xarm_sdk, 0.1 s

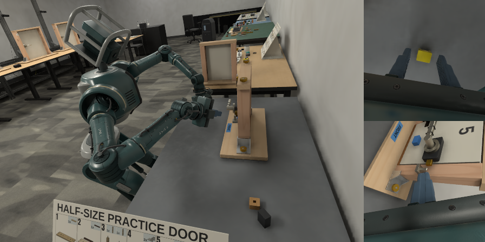R 510 -235 956, 69 55 -47, 37 29 88, 0. L 495 132 774, 10 -24 -97, -92 -38 0, 50. Base. Camera 377 -1032 1378, -2 88 -48, 99 -5 -14
right.set_servo_cartesian([510.4, -234.8, 955.9, 117.9, 0.0, 128.4])
right.set_gripper_position(0)
left.set_servo_cartesian([495.1, 132.1, 773.7, 179.9, -14.9, -67.3])
left.set_gripper_position(386)
base.move(0.0, 0.0, 0.0)

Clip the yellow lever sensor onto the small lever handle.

right.set_servo_cartesian([510.3, -234.7, 955.9, 117.9, 0.0, 128.4])
right.set_gripper_position(2)
left.set_servo_cartesian([496.1, 131.4, 764.5, 180.0, -15.0, -67.3])
base.move(0.1, 0.0, 0.0)
